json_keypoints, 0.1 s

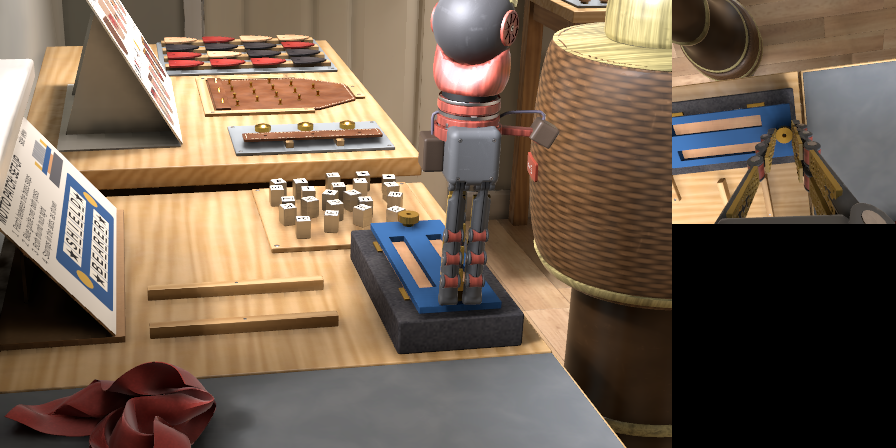R 367 453 67, 1 0 -100, -8 100 0, 24. Camera 527 1555 555, -2 -93 -36, -100 2 1
{"arm": {"points": [366.2, 453.3, 186.5, 368.9, 431.4, 66.5, 365.2, 475.1, 66.5]}}

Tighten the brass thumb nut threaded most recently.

{"arm": {"points": [365.3, 453.3, 186.8, 357.2, 435.6, 66.9, 372.6, 470.5, 66.7]}}
